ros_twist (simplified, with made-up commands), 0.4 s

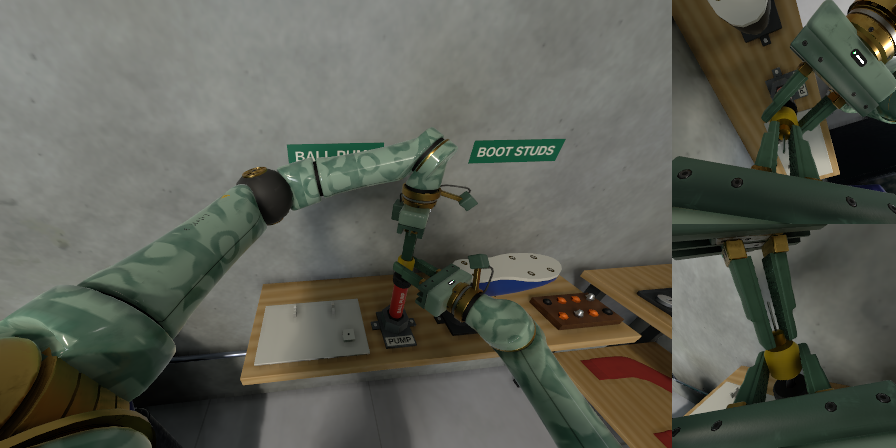R 584 149 220, 34 94 -5, 94 -34 0, 35. L 584 148 255, -1 0 -100, -99 -15 1, 13. Head 35 31. Camera 171 52 562, 70 49 -51, 58 -82 0

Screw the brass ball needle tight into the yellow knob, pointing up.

right_twist: {linear: {x: 0.000, y: 0.000, z: 0.000}, angular: {x: 0.00, y: 0.00, z: 0.00}}
right_gripper: {position: 0.025}
left_twist: {linear: {x: -0.001, y: 0.000, z: 0.000}, angular: {x: -0.04, y: -0.02, z: -2.08}}
left_gripper: {position: 0.000}
head: {pan: 0.00, tilt: 0.00}
